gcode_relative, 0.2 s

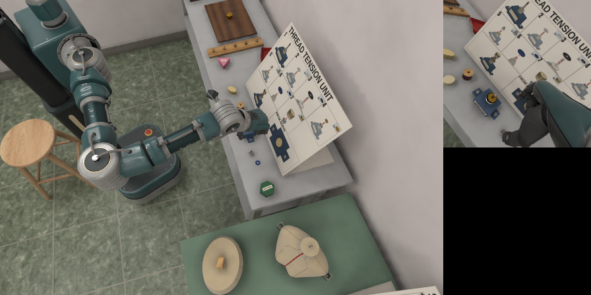R 391 -540 903, 0 0 -100, 100 -2 0, 45, tips 15 5 124, 15 87 125, 6 44 74, -10 40 66, -21 39 60. Base. Camera 82 -878 1690, 22 39 -89, 82 -57 -5

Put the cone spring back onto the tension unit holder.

G91 G1 X-12.4 Y-21.7 Z-15.3 A0.4 B-0.4 C-0.5 S28.0
M100 (thumb) -0.1 7.9 -0.1
M100 (index) 0.0 -7.9 -0.1
